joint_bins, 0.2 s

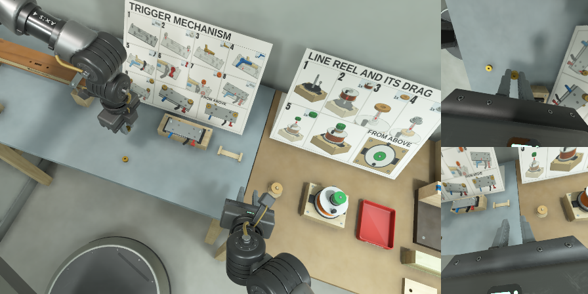R joints 72 56 -97 127 -26 -46 -77, 538 -222 146, 69 32 -65, 42 -91 0, 24. L joints 90 23 -111 100 -69 -3 86, 498 171 74, -1 0 -100, 99 16 -1, 16. Torso joints 830. Base. Camera 309 -231 843, 37 18 -91, 61 -79 9

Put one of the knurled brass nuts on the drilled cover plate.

128 128 128 128 128 128 128 55 130 108 131 89 125 144 112 1 128 128 128 128
